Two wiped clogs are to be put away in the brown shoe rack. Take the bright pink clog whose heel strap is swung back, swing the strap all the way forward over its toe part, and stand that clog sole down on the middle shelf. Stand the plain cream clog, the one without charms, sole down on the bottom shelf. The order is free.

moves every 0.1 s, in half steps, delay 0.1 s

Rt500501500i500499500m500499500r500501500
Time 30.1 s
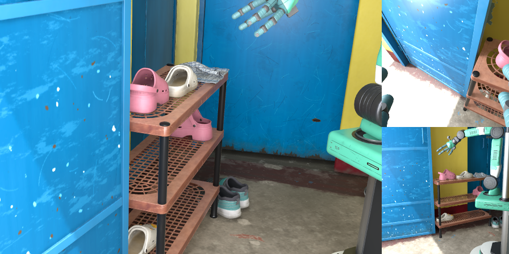C518 R536545611421559482481505598126t518426647i518574647m482574647r482426647e656511651

R486508505508498501500t500512500i500488500m500488500r500512500
R465518513520492503500
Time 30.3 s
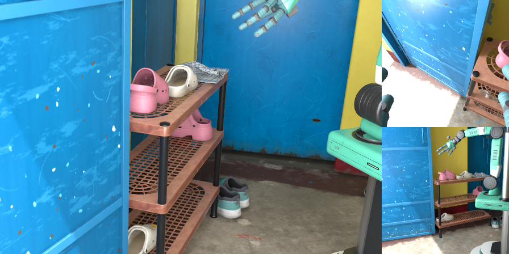C518 R536545611421559482481505598126t518427647i518572647m482572647r482428647e656511651

R432536526535486504500t500510499i500490499m500490499r500510499
R406548538549482506500t500506499i500490499m500490499r500510499
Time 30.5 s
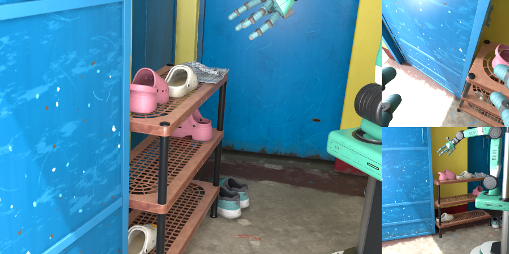C518 R532548613421560484478497598109t518437647i518562647m482562647r482438647e654510650

R389560545560478507500t500506500i500489500m500489500r500511500
R381564548566476505500t500506500i500488500m500488500r500512500
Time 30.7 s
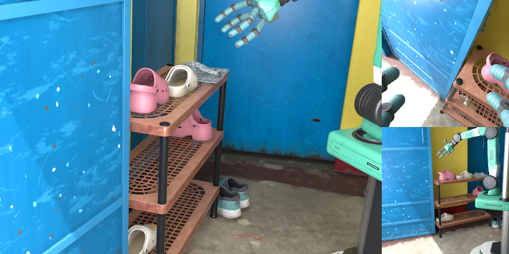C518 R522553617421561490472480594099t518441646i518557646m482557646r482443646e646510647

R379564548568476504500t500506500i500489500m500489500r500511500
R375564550568476502500t500507500i500495500m500495500r500505500
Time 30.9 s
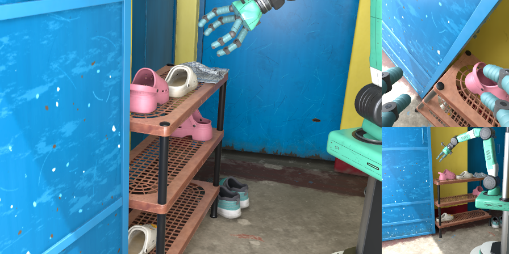C518 R511559622421561497465459584088t518445646i518549647m482549647r482451647e636511644

R375564550567474500500t500508500i500496500m500496500r500504500
R377564549568474497500t500500501
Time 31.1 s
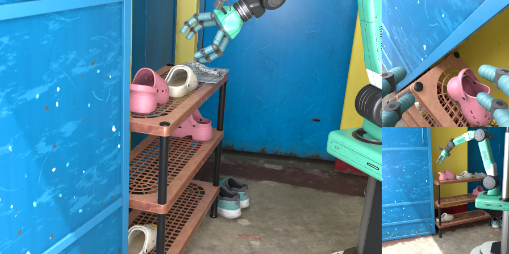C518 R499565627421561504458442570080t518450646i518546647m482546647r482454647e624513642

R380564547566476496500t500507500i500482498m500482498r500518498
R386560545562478493500t500504500i500499500m500499500r500501500
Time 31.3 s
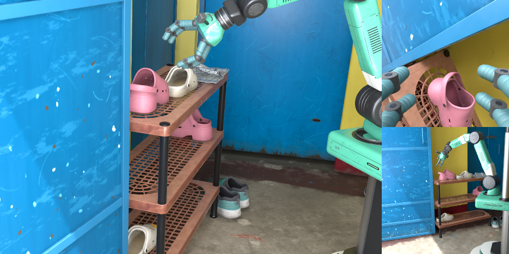C518 R487572632421561511452429551077t518451647i518544647m482544647r482456647e612517640

R401552541554480495500t500503499i500499500m500499500r500501500
R424538532541484495500t500501500i500508501m500508501r500492501
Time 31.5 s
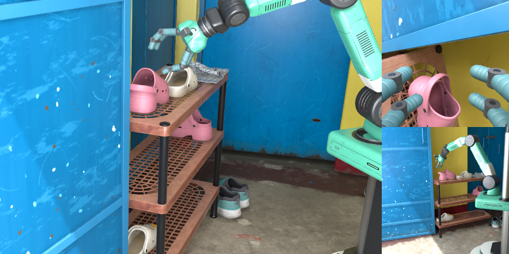C518 R476578637422560517446422531066t518456647i518538646m482538646r482462646e601523639

R456522518525492497500
R480508507512496499500
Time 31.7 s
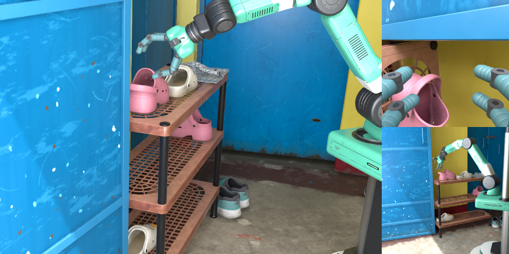C518 R470581640422560521443420519070t518456647i518542647m482542647r482458647e593528638

hold
hold
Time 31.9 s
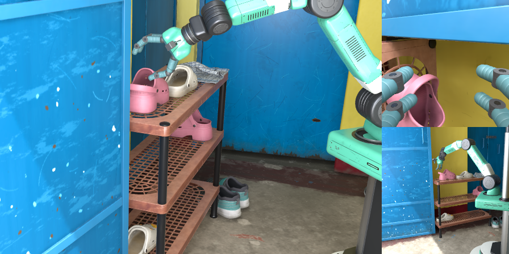C518 R468582640422559522443419516071t518456647i518543647m482543647r482457647e590530638

hold
R492526503
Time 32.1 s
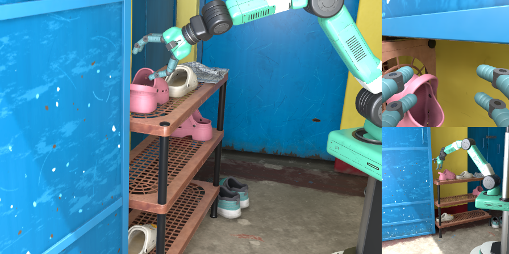C518 R468582640422559522443419516071t518456647i518544647m482544647r482456647e590529638

R485552506
R476584511
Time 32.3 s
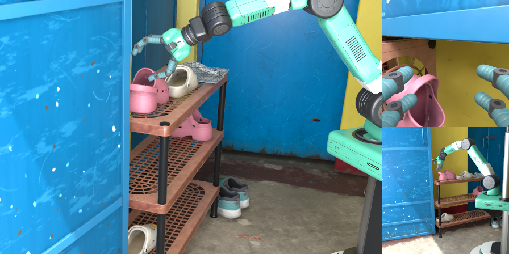C518 R468584641422559522443419516071t518456647i518544647m482544647r482456647e590530638

R471590514
R460586520
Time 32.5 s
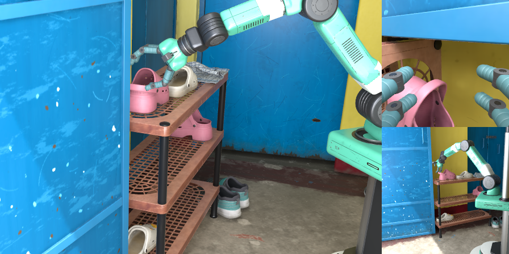C518 R465592642422559522443419516071t518456647i518544647m482544647r482456647e586532638

R449566525
R441538529
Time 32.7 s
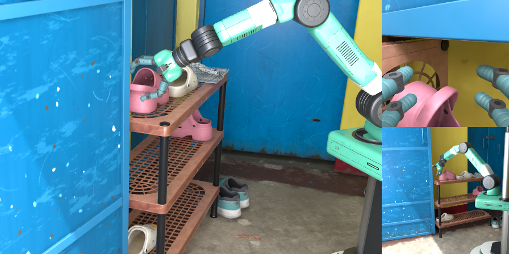C518 R461601644422559522443419516071t518456647i518544647m482544647r482456647e582536639

R443514530
R453484525
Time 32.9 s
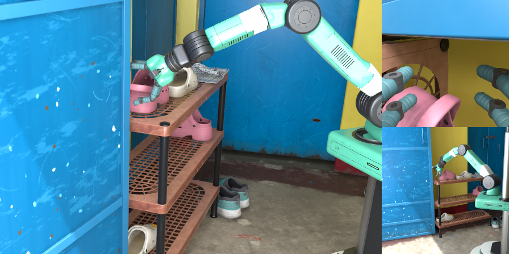C518 R455604647422559522443419516071t518456647i518544647m482544647r482456647e576541640

R468458521
R487436522500500503500
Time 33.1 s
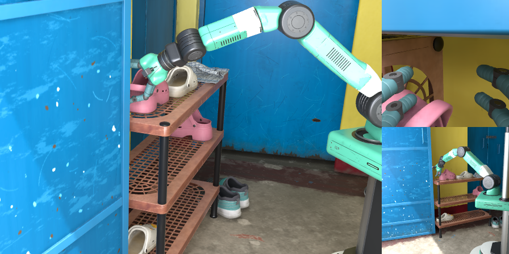C518 R451602649422559522443419516071t518456647i518544647m482544647r482456647e573545641

R500434527
R510434537
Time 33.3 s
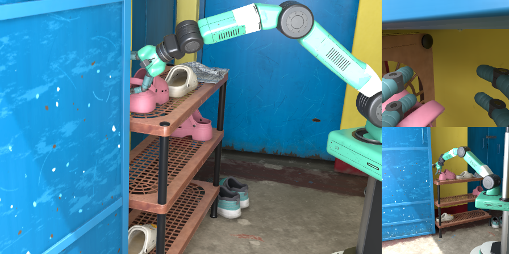C518 R450596651422559522444419516071t518456647i518544647m482544647r482456647e573546642

R515444546
R517454557
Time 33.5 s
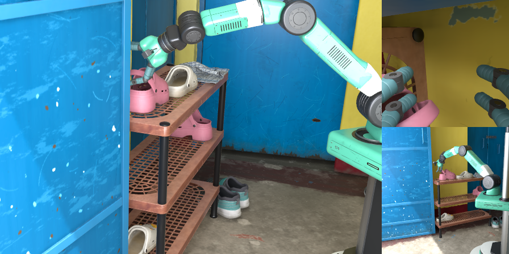C518 R451590655422558522444419516071t518456647i518544647m482544647r482456647e574543644

R521466562
R519480563
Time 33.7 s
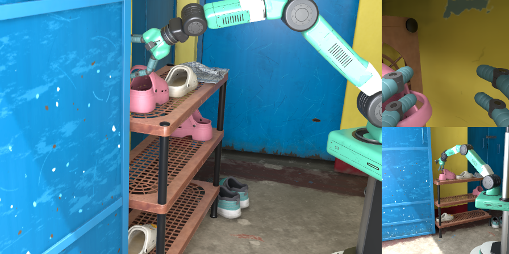C518 R453585661422558522444419516071t518456647i518544647m482544647r482456647e577541646

R519490558
R515498546
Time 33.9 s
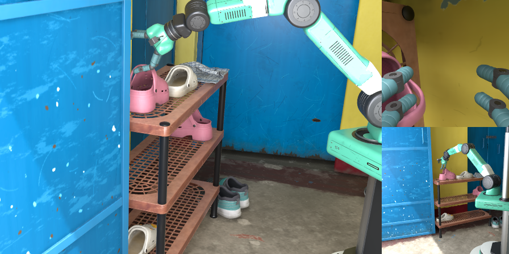C518 R455584667422558522444419516071t518456647i518544647m482544647r482456647e579539650

R513502538
R507504522
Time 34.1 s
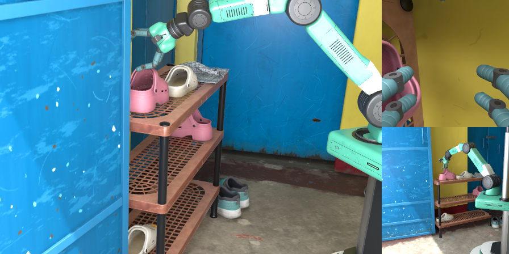C518 R456584671422558522444419516071t518456647i518544647m482544647r482456647e580537652

hold
hold
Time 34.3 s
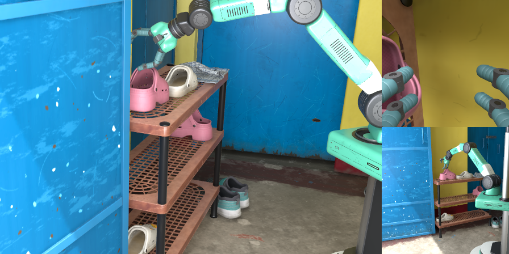C518 R457584673422558522444419516071t518456647i518544647m482544647r482458647e581537653

hold
R500500500r500498500
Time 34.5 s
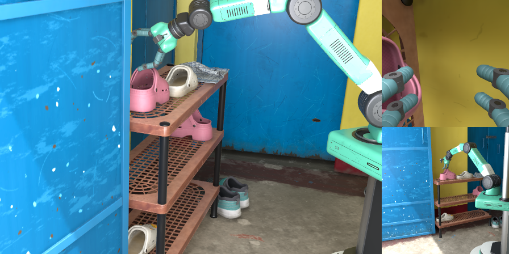C518 R457584673422558522444419517071t518456647i518544647m482544647r482458647e581537653

Rr500497500
R504498495499502496500t500505500i500495500m500495500r500504500
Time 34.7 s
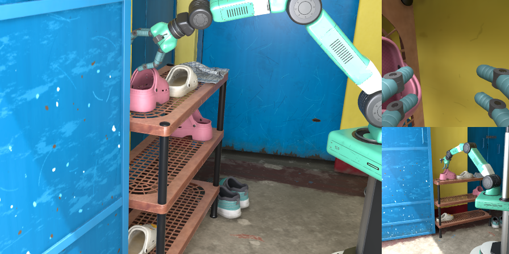C518 R457584673422558522444419517071t518456647i518544647m482544647r482457647e581537653

R511496482499506488500
R523504471496510481500t500505500i500495500m500495500r500505500
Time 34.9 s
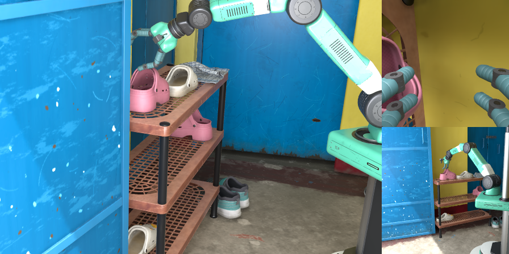C518 R458584673423560522443420517067t518459647i518542647m482542647r482458647e581537653

R538524467493512473500t500505500i500495500m500495500r500505500
R549544471489514468500t500505500i500495500m500495500r500505500
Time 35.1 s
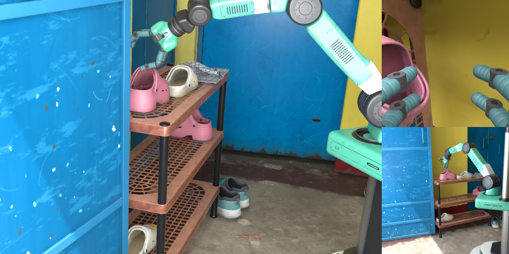C518 R460585670428566524438424521061t518462647i518539647m482539647r482461647e580537651

R554558472489512468500t500505500i500495500m500495500r500505500
R548564477490510473500t500505500i500495500m500495500r500505500
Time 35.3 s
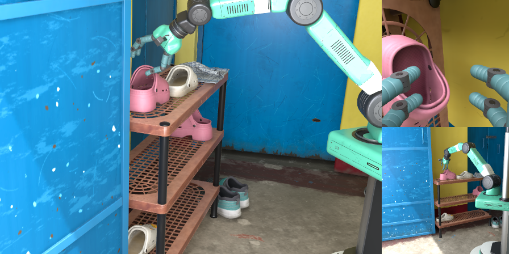C518 R465589667437574524431432527055t518465647i518536647m482536647r482464647e580537650

R532566486493506480500t500505500i500495500m500495500r500505500
R517564492496504488500t500505500i500494500m500494500r500505500
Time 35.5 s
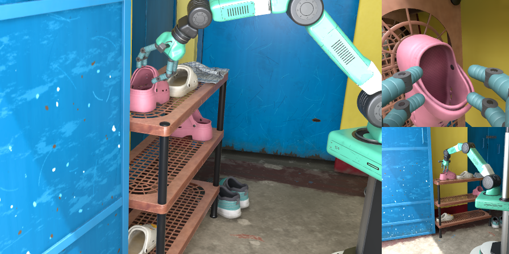C518 R470596665444579524427439531049t518468647i518533647m482533647r482467647e580537649

R506562498t500505500i500494500m500494500r500506500
R500556500t500506500i500494500m500494500r500506500
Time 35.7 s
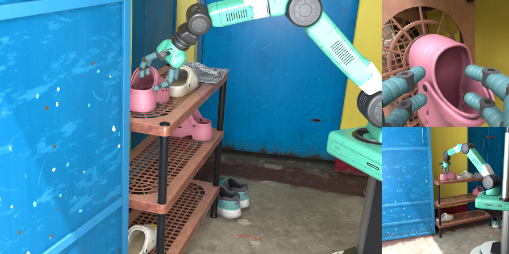C518 R472602664447582524425442532042t518471647i518530647m482530647r482470647e579538648

R497550502t500506500i500494500m500494500r500506500
R497534502t500506500i500494500m500494500r500506500
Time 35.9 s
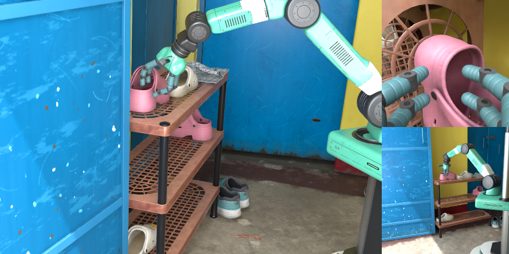C518 R471608664447582524425442532035t518475647i518526647m482526647r482474647e578539648

R498518501t500506500i500494500m500494500r500506500
Rt500506500i500494500m500494500r500506500
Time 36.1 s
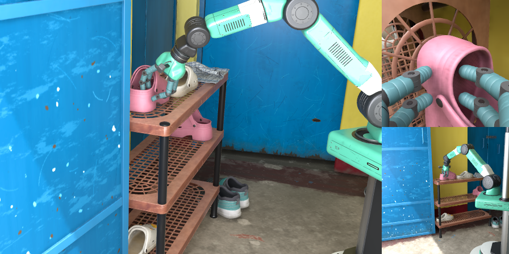C518 R471611664447582524425442532028t518479647i518523647m482523647r482477647e577540648

Rt500505500i500494500m500494500r500506500
Rt500505500i500494500m500494500r500506500
